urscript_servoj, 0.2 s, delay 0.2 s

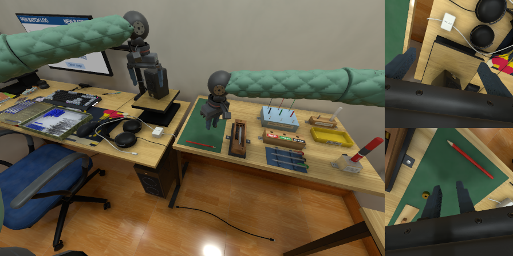R joints 96 34 -96 119 87 -81 45, 651 -10 90, 9 6 -99, -64 77 -1, 27. L joints 102 55 -90 108 100 -98 54, 733 286 236, 0 0 -100, 0 100 0, 110. Torso joints 557. Camera 146 12 521, 74 9 -67, 13 -99 0
servoj([1.6683, 0.5972, -1.6839, 2.0762, 1.5215, -1.4071, 0.7917]) # right
rq_move(193) # right
servoj([1.7861, 0.9579, -1.5632, 1.8924, 1.7404, -1.7019, 0.9465]) # left
rq_move(0) # left
set_torso([0.557])

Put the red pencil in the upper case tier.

servoj([1.6423, 0.4469, -1.6985, 2.0258, 1.5580, -1.4258, 0.3807]) # right
servoj([1.7816, 0.9582, -1.5655, 1.8948, 1.7358, -1.6970, 0.9477]) # left
set_torso([0.562])
